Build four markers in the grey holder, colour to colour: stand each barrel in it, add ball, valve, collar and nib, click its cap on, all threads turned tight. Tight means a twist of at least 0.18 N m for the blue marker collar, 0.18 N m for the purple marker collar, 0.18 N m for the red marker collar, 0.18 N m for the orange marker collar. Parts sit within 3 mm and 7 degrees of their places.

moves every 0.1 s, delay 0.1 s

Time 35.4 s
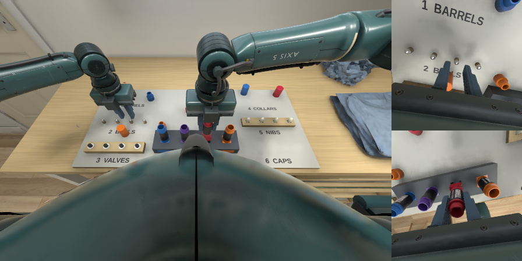C557 R508590311500600501600500500027e582526309 L439606332500600500600500500026e381543284 E500557

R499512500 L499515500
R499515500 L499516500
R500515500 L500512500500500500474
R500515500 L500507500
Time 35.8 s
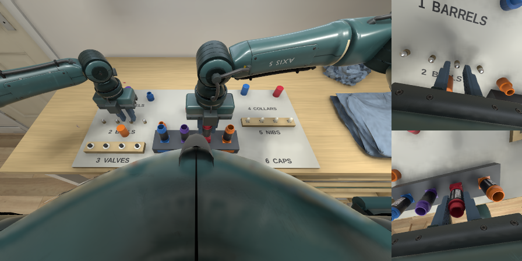C557 R508595311500600500600500500027e582529309 L438612332500600500600500500025e382545284 E500557

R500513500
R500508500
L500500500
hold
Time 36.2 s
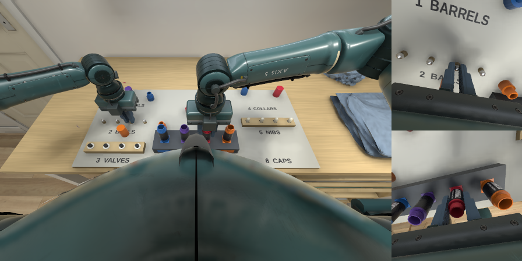C557 R508599311500600501600500500027e582531310 L438613332500600500600500499010e382545284 E500557

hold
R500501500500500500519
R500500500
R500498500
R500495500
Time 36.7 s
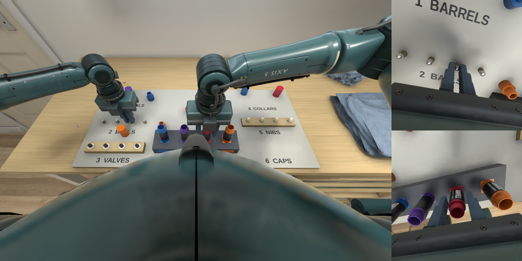C557 R508599310500600501600500500046e582531309 L438613332500600500600500499010e382545284 E500557

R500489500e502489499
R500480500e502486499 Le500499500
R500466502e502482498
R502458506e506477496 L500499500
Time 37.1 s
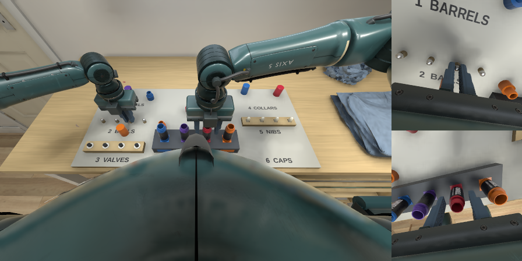C557 R508593310500600501600500500046e582525309 L438613332500600500600500500010e382545284 E500557

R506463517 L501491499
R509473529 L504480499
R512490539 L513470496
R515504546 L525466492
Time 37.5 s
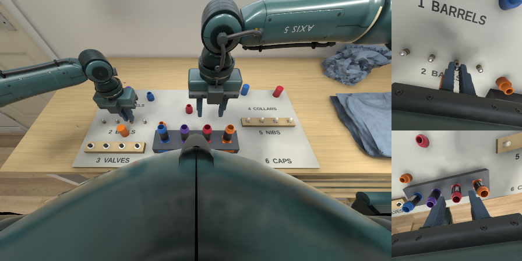C557 R511578320500600501600500500046e585520307 L440607332500600500600500500010e382543285 E500557

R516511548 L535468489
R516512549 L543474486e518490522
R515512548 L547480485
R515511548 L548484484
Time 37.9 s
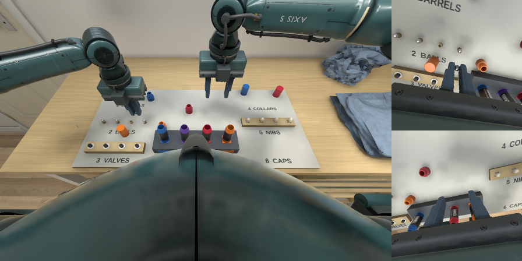C557 R518582340500600500600500500046e585525308 L455594327500600500600500500010e390539294 E500557

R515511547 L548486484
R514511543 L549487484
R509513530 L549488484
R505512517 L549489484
